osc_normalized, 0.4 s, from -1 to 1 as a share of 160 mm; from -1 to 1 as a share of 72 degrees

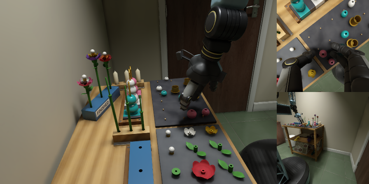R 556 265 881, 30 -16 -94, -48 -88 0, 46, tips 0 -35 176, 30 33 178, 0 34 178, -30 122 159. Base. Camera 573 910 1252, 22 -86 -46, -97 -20 -10

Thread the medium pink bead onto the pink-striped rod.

[-0.042, 0.014, -0.050, 0.003, -0.003, 0.003, 0.39, 0.000, 0.000, 0.000, 0.000, 0.000, 0.000, 0.000, 0.000, 0.000, 0.000, 0.000, 0.000, 0.000, 0.000, 0.000]
